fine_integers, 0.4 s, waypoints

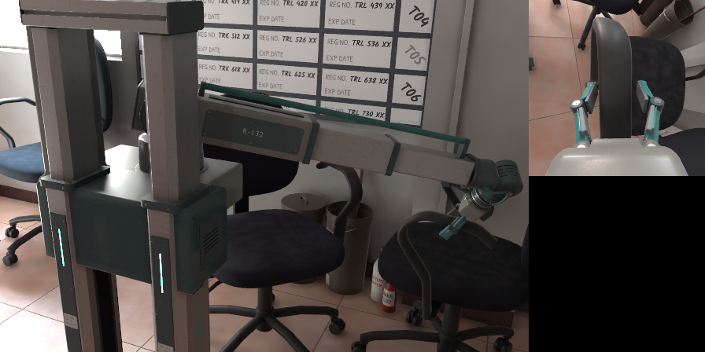R 516 -572 665, 35 51 -79, 93 -10 35, 64. Base. Camera -913 -649 1282, 86 38 -34, 41 -91 1
51622,-57211,66478,-20188,-20298,-9747,6407,0,0,0

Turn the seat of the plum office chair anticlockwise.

50761,-55235,70424,-21584,-19306,-9920,9600,1,21,-1
